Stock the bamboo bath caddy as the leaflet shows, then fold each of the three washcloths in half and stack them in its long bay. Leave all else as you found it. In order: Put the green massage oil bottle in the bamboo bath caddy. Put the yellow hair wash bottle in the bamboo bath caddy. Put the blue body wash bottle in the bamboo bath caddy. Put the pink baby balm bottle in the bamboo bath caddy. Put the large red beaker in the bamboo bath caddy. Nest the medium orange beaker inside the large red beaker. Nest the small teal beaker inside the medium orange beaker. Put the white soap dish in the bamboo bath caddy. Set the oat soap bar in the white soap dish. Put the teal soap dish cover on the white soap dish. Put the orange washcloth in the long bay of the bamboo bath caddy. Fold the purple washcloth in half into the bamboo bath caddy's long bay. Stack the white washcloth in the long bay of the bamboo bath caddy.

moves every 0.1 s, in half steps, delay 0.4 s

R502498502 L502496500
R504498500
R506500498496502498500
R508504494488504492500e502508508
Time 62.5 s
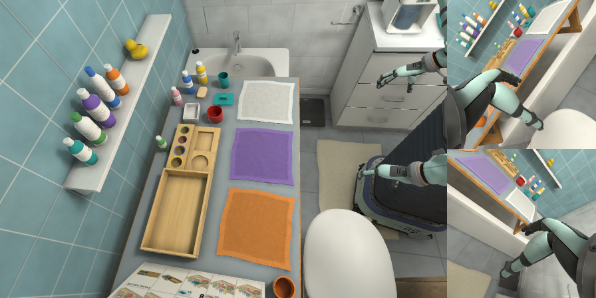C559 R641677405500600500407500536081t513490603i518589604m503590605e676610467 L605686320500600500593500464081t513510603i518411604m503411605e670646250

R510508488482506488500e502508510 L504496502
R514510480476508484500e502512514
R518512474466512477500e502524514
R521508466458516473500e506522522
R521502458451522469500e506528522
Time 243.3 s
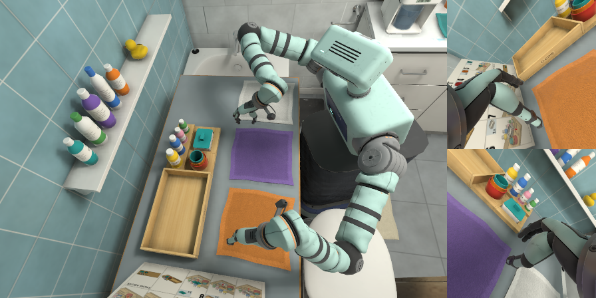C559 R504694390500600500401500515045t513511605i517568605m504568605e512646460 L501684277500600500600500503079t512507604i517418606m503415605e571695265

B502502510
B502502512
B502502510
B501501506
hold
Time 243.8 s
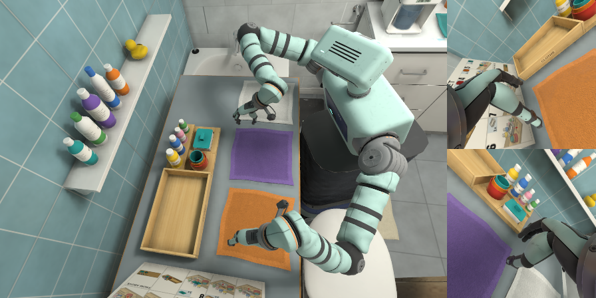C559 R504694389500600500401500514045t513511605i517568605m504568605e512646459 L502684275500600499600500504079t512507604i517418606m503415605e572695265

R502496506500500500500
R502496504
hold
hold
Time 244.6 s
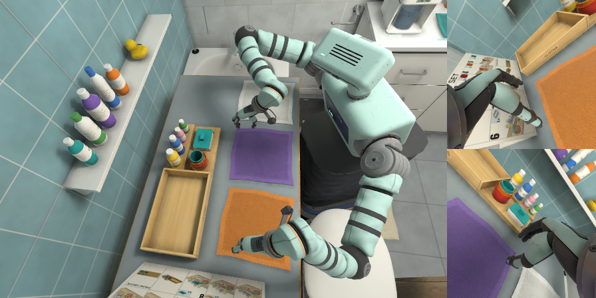C559 R503694385500600500401500512045t513511605i517568605m504568605e509646455 L504684271500600500600500507079t512507604i517418606m503415605e575695263

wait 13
R504498492t500497500i500503500m500503500 L502498502t500497500i500498499m500504500
R506500480500498500500 L502502502500502500500t500491500i500504499m500509500
R509502460500496500500t500498500 L502508502500506500500t500489500i500506499m500512500
R511504444500494500500 L502512502500508500500t500490500m500511500
R513506434500492500500e491518436 L502514502500508500500t500493499i500507499m500505500
R515506432498492500500e493524436 L502514502500506500500t500498500i500503500m500504500
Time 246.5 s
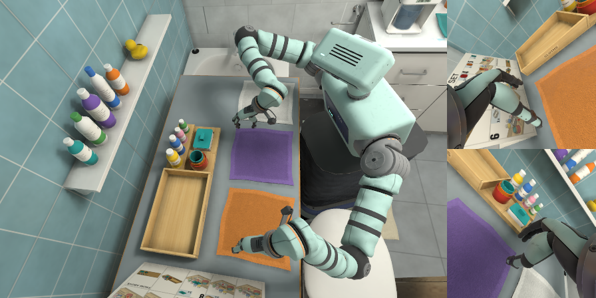C559 R503694384500600500401500512046t513510605i517568605m504568605e509646454 L504684271500600500600500507078t512507604i517418606m503415605e575695263

R515506432498494500500e499518432 L502516502500506500500t500497500i500504500m500502500
R515506434498494502500e503518432 L502514502500508500500i500501500
R513506434498494502500e503524438 L502514502500508500500t501493500i500504500m500503500
R513506432498492500500e507526438 L502514502500508500500t500502500i500499500m500501500
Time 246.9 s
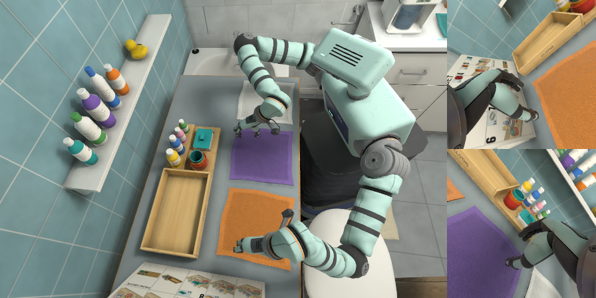C559 R505695372500600501400500507050t513508605i517571605m504571605e508647442 L504688271500600500600500501056t512495605i517425605m503427605e575698264

R515506432498492500500e509528438 L502516502500508500500t500497500i500503500m500502500
R515506434498494500500e513528440 L502514502500508500500t500502500i501500500m500499500
R513506432498494500500e515530442 L500516502500508500500
R513504432498492502500e519530440 L500514502498508500500i500499500
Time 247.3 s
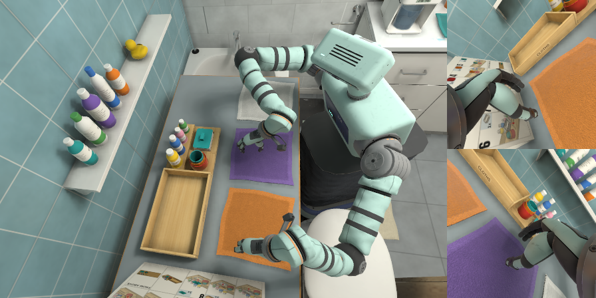C559 R508697357500600501400500503050t513508605i517571605m504571605e508650427 L504692271500600500600500496050t513492605i517429606m503430605e575702265

R513508434498492500500 L502516504498508500500
R513506432498492500500 L502514502500508500500
R513504434498494502500 L502512502500508500500
R513504440498494502500 L502512504500508500500
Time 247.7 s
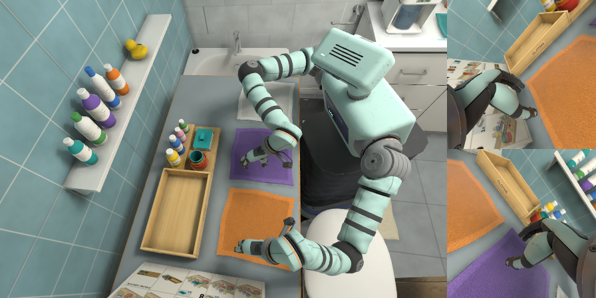C559 R510699341501600500400501498050t513508605i517571605m504571605e512654413 L504696271500600500599500490049t513491605i518430606m503430605e575706267

R511502458 L502508504
R506500474498496500500 L502504502500502500500
R502498490
hold
